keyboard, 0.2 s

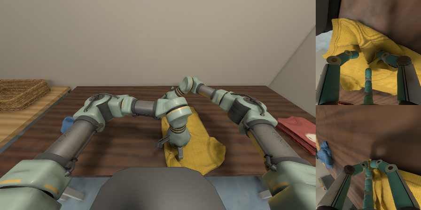R 24 470 533, -64 76 6, 66 60 -45, 3, tips 0 -6 148, 9 7 146, -8 7 148. L 97 465 244, 16 99 0, -86 14 50, 52, tips 0 33 147, 30 -17 147, -30 -17 147. Base. Head 0 40. Camera 1299, 0 65 76, 100 0 0

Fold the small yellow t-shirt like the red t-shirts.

R> z44 L> d2
